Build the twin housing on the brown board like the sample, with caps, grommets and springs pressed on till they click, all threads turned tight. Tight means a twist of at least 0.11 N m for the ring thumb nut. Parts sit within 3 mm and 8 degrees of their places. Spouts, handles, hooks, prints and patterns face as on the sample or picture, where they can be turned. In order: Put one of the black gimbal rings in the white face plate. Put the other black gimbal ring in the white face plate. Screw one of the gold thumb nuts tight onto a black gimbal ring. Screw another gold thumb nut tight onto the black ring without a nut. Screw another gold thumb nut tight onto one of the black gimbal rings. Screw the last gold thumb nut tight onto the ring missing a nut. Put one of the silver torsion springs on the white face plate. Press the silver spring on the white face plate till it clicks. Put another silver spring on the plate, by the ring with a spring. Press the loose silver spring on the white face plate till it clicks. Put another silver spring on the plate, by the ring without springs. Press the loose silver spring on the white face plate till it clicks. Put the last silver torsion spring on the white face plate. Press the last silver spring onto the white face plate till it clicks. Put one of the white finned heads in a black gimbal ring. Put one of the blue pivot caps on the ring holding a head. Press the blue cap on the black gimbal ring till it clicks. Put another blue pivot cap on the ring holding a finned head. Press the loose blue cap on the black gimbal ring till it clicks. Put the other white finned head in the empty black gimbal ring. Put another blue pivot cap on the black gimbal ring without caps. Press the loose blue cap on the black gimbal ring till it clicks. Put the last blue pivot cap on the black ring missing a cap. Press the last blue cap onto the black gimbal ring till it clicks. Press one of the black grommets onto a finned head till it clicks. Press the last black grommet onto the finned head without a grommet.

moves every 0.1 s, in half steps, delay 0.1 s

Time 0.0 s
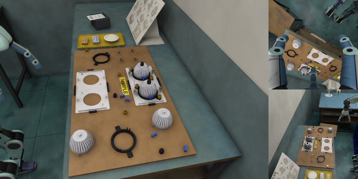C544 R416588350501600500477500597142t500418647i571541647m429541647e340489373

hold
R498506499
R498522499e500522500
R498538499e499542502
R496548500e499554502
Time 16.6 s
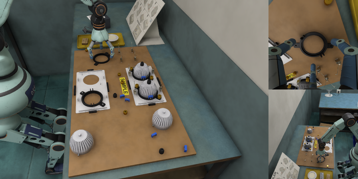C544 R458649478500600500578500563108t500438647i554531647m446531646e404525447

R498520503500502500500
R499526502
R500524500
R500518500
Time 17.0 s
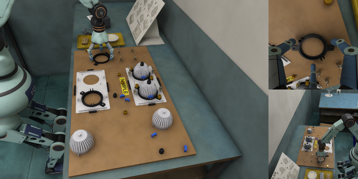C544 R457653478500600500578500562108t500438647i554531647m446531646e406527448

hold
hold
hold
Rt500505500i495497500m505497500
Rt500510500i491495500
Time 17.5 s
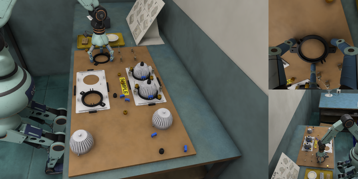C544 R457655478500600500578500562108t500438647i554531647m446531646e407528449

Ri496498500m505497500
Rt500501500i496497500m505497500
Rt500498500i497498500m504498500
Rt500499500
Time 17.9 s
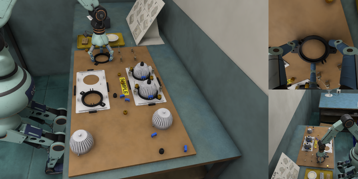C544 R457655478500600500578500562094t500446647i548528647m452527646e407528449

Rt500502500
Rt500499500i499500500m501500500
Rt500505500i491495500m509495500
Rt500512499i482490498m518490498
Rt500518498i476486496m524486496
Rm523487496
Rt500515498i479489497m522488496
Rt500512499i483491498m518490498
Rt500509500i486493499m515492499
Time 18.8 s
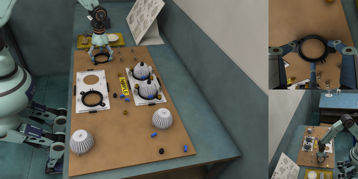C544 R457655478500600500578500562089t500447647i546526646m455526646e407528449

R500498500t500507500i489494499m512493499
R500494500t500506500i490495500m510494499
R500482500t500508499i489494499m512493498
R500470493500494500500t500511499i485492499m516492498
R495466464500470500500t500513499i483491498m517491498
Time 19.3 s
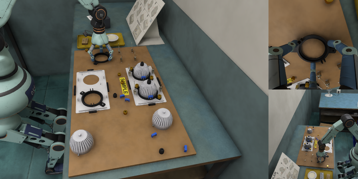C544 R457654478500600500578500562090t500446647i546526647m455525647e406527448

R490470430499442502500t500512499
R486478402499418502500t500510499i485492498m515491498
R483488388502406501500t500509500i487493499m514492499
R482494382500402500500t500508500i488494499m513493499
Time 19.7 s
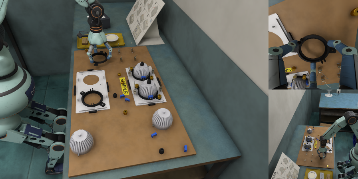C544 R455647464500600500548500588089t500446647i546526647m455526646e401521441

R482494382500402500500i489494499m512494499
R484498391499408502500i488494499m513493499
R487502404497420501500t500511499i486493498m515492498
R492512438498446499500i485492498
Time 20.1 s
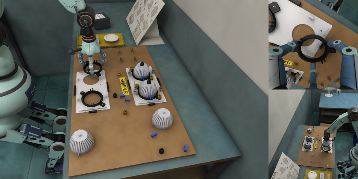C544 R452646439500600501478499598090t500446647i546526647m455525646e396517431

R496520472498474499500
R499514490i486493499
R499504497499498502500t500509500i487493499m514492499
Rt500508500i488494499m513493499
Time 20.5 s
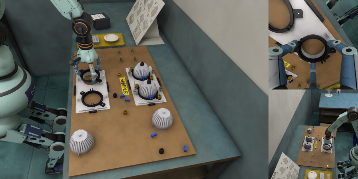C544 R451649431500600500454500589089t500446647i546526646m455525646e397517429

Ri489494499m512493499
Rt500509500i488493499m513493499
Rt500511499i486492498m515492498
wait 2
R501506503500498500500i486493499
R502512504500496500500t500509499i487493499m514492498
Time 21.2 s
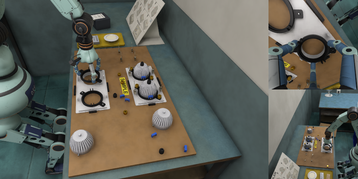C544 R450649431500600500453500588089t500446647i546526646m455525646e398518429

R502514504i488494499m513493499
R501514503t500508500i489494499m512493499
R500512500m512494499
R498508499t500507500i490495499m511494499
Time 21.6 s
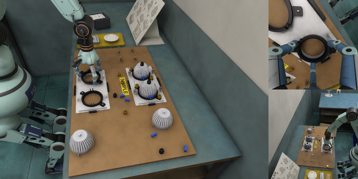C544 R451652431500600500452500588090t500446646i546526646m455525646e400519429

R500508500t500509500i489494499m512493499
R500508500t500510500i487493499m514492499
R500508500t500511500i486493499
R500506500t500511499m515492498
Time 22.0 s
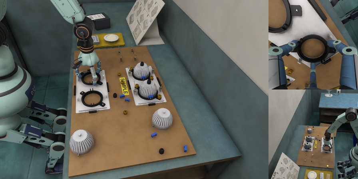C544 R451654431500600500452500588090t500446647i546526646m455525647e402520430

R500504500i486492499
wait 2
Rt500507500i490494499m511494499
Rt500502500i496498500m504498500
Rt500499500i501501500m499500500
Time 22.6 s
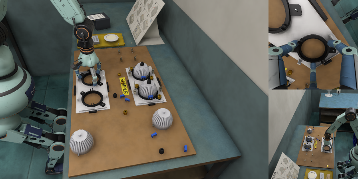C544 R451655431500600500452500588091t500445647i546526647m454526647e402520430

Rt500497500i503502500m497502500
Rt500496500i503502500m496502500
hold
Rt500499500
Ri501501500
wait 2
R500498500
R500490500
R500482500m499501500
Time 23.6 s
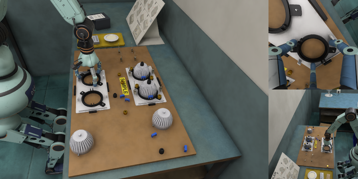C544 R451654431500600500452500588099t500442647i550528647m451528647e401520429

R500478500
R500480500
R500488500
R500496500
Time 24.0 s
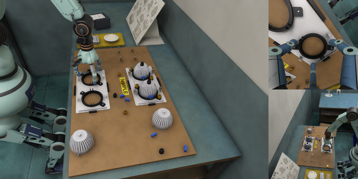C544 R451650431500600500452500588099t500442647i550528647m450528647e399518429

hold
hold
R500494500t500512500i489494500m511494500
R500488500
R501480503t500511500i489494500m511494500
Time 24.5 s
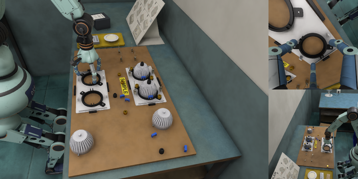C544 R451649431500600500452500588096t500444647i549528647m451528647e398518429

R497474508t500508500i489494500m511494500
R492478524t500511500i489494500m511494500
R488484542t500511500i489494500m511494500
R486492555t500512500i489494500m511494500
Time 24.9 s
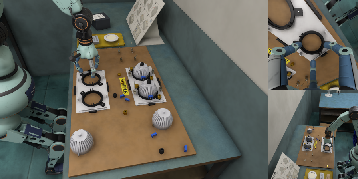C544 R450644434500600500452500588065t500458647i535520647m465520647e394516430

R482500562t500512500i489494500m511494500
R481502564t500512500i490494500m510494500
R482504567t500506498i493496497m507496497
R482504567t500521491i475485486m525485486
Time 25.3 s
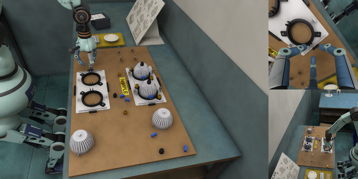C544 R446644447500600500452500588037t500473647i522513647m477513647e392515433

R483504565500498500500t500507498i492495497m508495497
R482504567t500518492i479488488m521488488
R482506567t500492505i511507507m489507507
R481506564
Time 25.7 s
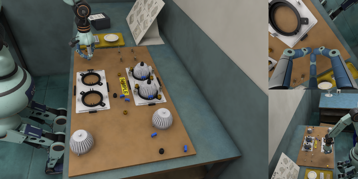C544 R442645463500600499451501587000t500489641i506502640m494502639e392516439

R481504564
R482504567
R482504567
R482506567
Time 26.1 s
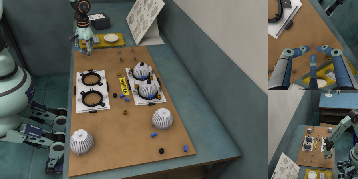C544 R438646476500600499451501587025t500479646i517510646m483510646e392517443

R483506565
R483506558
R485506550i501500500
R488512537
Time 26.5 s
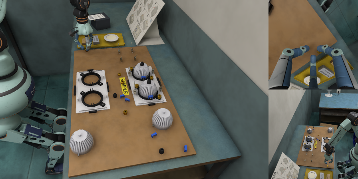C544 R434647490500600499451500587026t500479647i518510646m482511646e393519449

R494514529
R496514514
R498512503
R500508500
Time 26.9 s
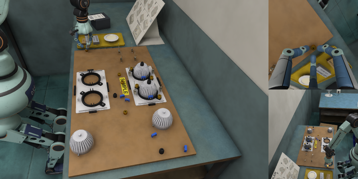C544 R432650496500600499451500587026t500479647i519510646m482511646e395521453

hold
hold
hold
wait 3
R500506500
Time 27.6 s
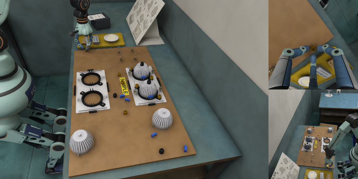C544 R432651496500600500451500587026t500479647i519510646m482511646e395522454

R500514500
R498518499
R498516499
R500510500
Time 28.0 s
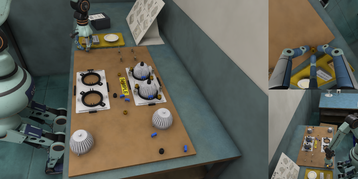C544 R432654496500600500451500587026t500479647i519510646m482511646e397523455

hold
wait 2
Rt500505500i496498500m504498500
hold
Rt500505500i496498500m504498500
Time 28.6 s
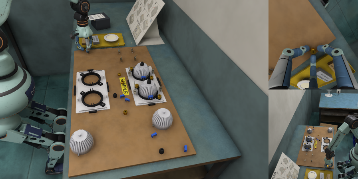C544 R432654496500600500451500587025t500480647i518510646m482510646e397524456

Rt500505500i496498500m504497500
Rt500505500i496498500m504497500
Rt500505500i496498500m504497500
Rt500502499i498499499m502498499
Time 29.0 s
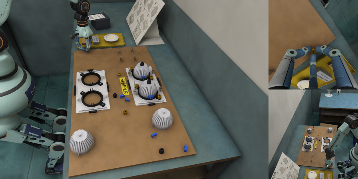C544 R432654496500600500451500587015t500485647i514508647m486508647e397524455

Rt500505497i494496496m507496496
Ri493495495m508495495
Ri493496496m507496496
Ri494496497
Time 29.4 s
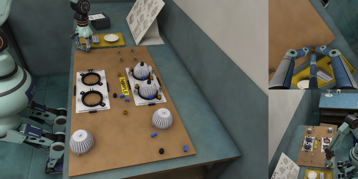C544 R432654496500600500451500587013t500486647i513507646m488507647e397524456

Rt500504498i497498499m504497498
R500498500
R500494500
R500488500
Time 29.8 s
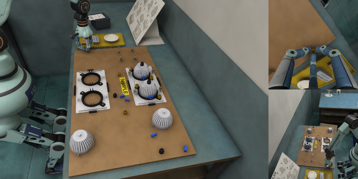C544 R432654496500600500451500587014t500486647i513508646m487508647e397523455

R500478500
R502470482501492498500
R505468451500476500500
R508474420500462500500
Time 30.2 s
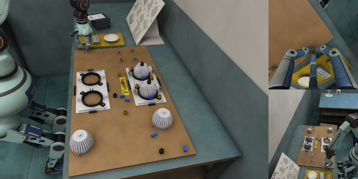C544 R432649493500600500447500585014t500486647i513508647m487508647e394520450

R511488400500450500500i495497497
R511496389500444500500t500505498
R511500384499442502500i494496497m505496497
R511500384497442501500t500506497m506496496
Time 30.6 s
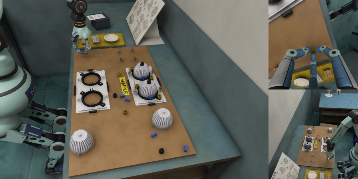C544 R434646474500600501423500563013t500486647i513507646m487508647e391516442

R512500387498444499500
R509502392500446500500
R508504401500450500500m506496497
R508510427498464499500
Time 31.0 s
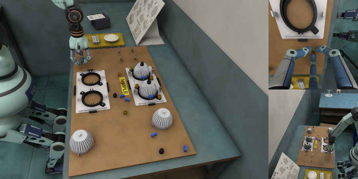C544 R437647449500600501403499526013t500486646i513507646m487508646e388514433

R504518460498480499500
R502518485497492501500t500504498i495497498m505496498
Ri496497498m504497498
R500502500498500499500
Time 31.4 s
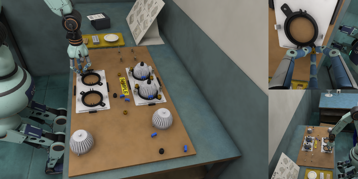C544 R438650439500600500400500508013t500486646i513507646m487508646e391514431

hold
hold
hold
hold
hold
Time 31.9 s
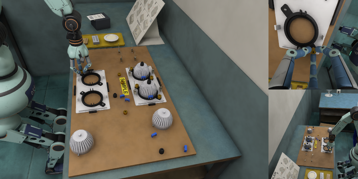C544 R438650439500600500400500508013t500486646i513507646m487508646e391514431

R500502500
R502504501
R501506503
R499506502
R498506499
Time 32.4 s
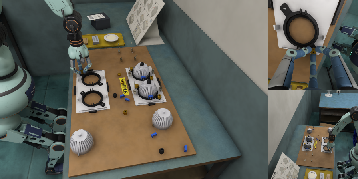C544 R438651439500600500400500508013t500486646i513507646m487508646e392515432

R501504498
R500504500
R500504500
R500504500
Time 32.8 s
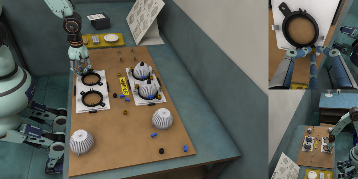C544 R438652439500600500400500508014t500486646i513507646m487508646e393515432

hold
hold
R500500500500550500500
R500500500500600500500
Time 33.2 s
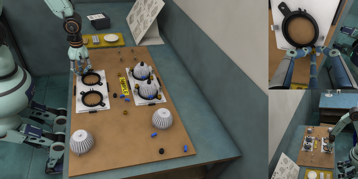C544 R438652439500600500401500513013t500486646i513507646m487508646e393515432

R500500500500616500500
R500500500500616500500i495497497m505495497
R500500500498618499500t500505498i494497497m505494497
R500500500498618499500i493497497
